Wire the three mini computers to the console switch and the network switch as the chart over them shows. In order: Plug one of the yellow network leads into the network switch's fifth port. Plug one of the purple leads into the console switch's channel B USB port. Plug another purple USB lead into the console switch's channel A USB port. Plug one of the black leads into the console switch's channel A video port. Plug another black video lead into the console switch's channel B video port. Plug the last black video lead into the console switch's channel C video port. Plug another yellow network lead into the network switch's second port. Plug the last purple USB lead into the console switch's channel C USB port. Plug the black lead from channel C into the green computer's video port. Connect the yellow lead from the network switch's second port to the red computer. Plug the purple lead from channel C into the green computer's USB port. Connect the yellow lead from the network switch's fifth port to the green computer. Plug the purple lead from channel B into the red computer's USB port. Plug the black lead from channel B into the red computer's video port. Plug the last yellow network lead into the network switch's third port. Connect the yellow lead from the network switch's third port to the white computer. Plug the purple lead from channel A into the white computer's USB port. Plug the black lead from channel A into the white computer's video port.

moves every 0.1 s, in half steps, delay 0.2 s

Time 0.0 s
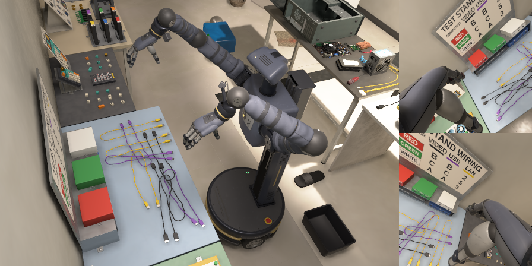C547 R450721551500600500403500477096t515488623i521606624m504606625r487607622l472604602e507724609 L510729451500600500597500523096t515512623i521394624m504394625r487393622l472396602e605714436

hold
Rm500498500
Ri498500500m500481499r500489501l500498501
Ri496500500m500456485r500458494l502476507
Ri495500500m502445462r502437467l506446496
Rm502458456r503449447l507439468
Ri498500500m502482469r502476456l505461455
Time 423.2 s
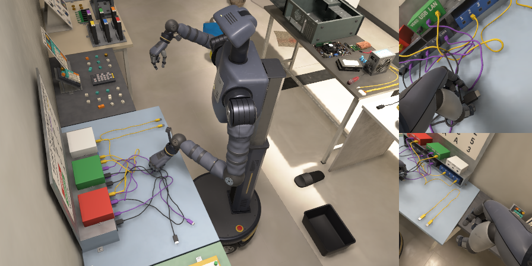C547 R459784630509598483415499448012t515527625i515566626m506543574r490540566l479539559e544770664 L462851508498600507593500537018t515476624i515430625m507457574r490460566l479461559e551806465

hold
L504502500500492500500
L508500502500488500500
L510500502500492500500
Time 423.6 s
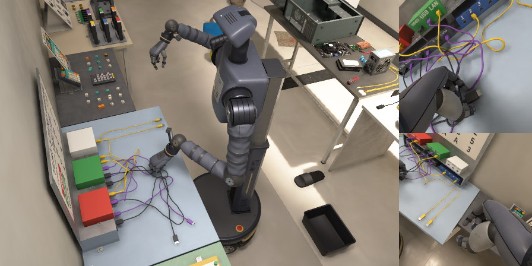C547 R459784630509598483415499448012t515527625i515566626m506543574r490540566l479539559e544770664 L462851508497600507593500537018t515476624i515430625m507457574r490460566l479461559e551806465

L508502502500496500500
Li500502500
hold
hold
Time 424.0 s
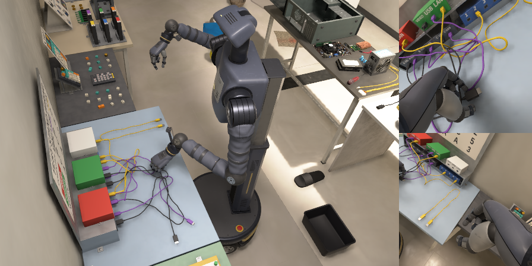C547 R459784630509598483415499448012t515527625i515566626m506543574r490540566l479539559e544770664 L463851508497600507590500543018t515476624i515429626m507457574r490460566l479461559e553807467

L496502498i500503499e492500494
L494502494
L494502494
L496502498500498500500i499501500
hold
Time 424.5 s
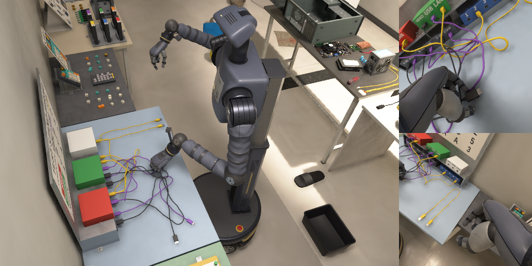C547 R459784630509598483415499448012t515527625i515566626m506543574r490540566l479539559e544770664 L463851508497600507591500543017t515476624i515432625m507457574r490460566l479461559e552807466

Li499499500
Lt500496500i500502501
Lt500495500i500503501
Lt499495500
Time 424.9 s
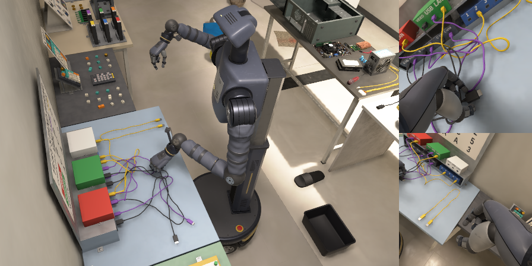C547 R459784630509598483415499448012t515527625i515566626m506543574r490540566l479539559e544770664 L462851508497600506590500543016t515476624i515433625m507457574r490460566l479461559e552807467

Lt500495500i501506500
Lt500496500i501507500
Lt500496500i501508500
Lt499500500i501509499
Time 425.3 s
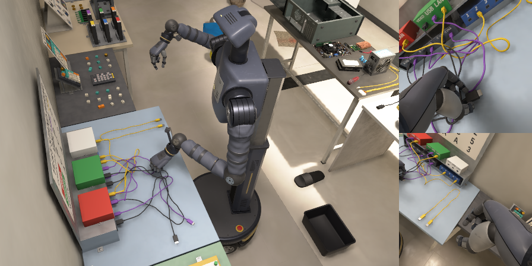C547 R459784630509598483415499448012t515527625i515566626m506543574r490540566l479539559e544770664 L462851508496600506590501543009t515470624i515435626m507457574r490460566l479461559e552807467

Lt500495499i501510498
Lt501487497i503516495m500500498r500500498l500499498
Lt502480494i504521492m500500497r500500497l501500497
Lt502479493i504522491m500500497l501499497
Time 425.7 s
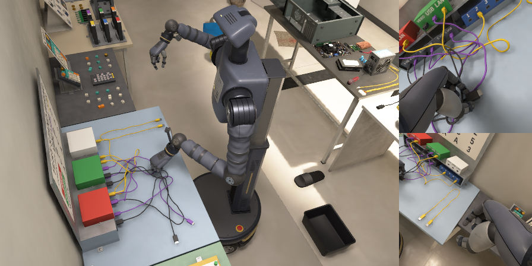C547 R459784630509598483415499448012t515527625i515566626m506543574r490540566l479539559e544770664 L462851508496600506590501543007t515470625i515438627m507457574r490460566l479461559e552807467

L502500500i503521492m500500497r500500497l501499498
L500496502m500500497r500500497l501500498
L498488502m500500497l500500498
L496476504m500500497r500500497l500500498
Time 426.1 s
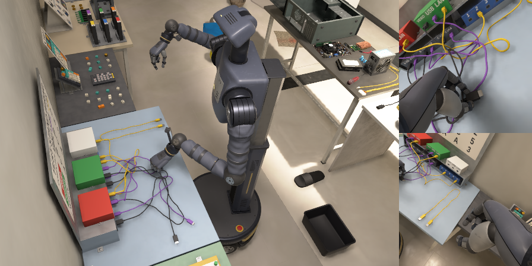C547 R459784630509598483415499448012t515527625i515566626m506543574r490540566l479539559e544770664 L462851508496600506590501543005t515469625i517440626m507457571r490460562l479460556e552807467

L496464508
L496460510m500500497r500499497l500499498
L496472506
hold
